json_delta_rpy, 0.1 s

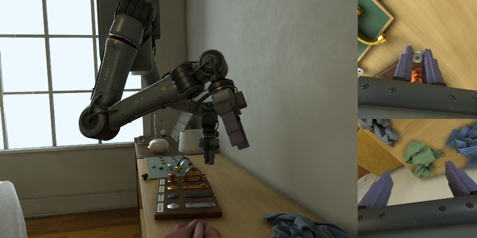R 285 -480 327, 21 -39 -90, 42 86 -28, 94. L 363 248 93, 0 0 -100, 64 -77 0, 21. Base. Camera 77 -1115 448, 10 99 -9, 99 -10 -3

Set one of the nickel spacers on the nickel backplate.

{"left": {"position": {"x": 1.8, "y": -24.7, "z": 0.8}, "rotation": {"roll": 0.0, "pitch": 0.0, "yaw": 5.9}, "grip": 0.00}}
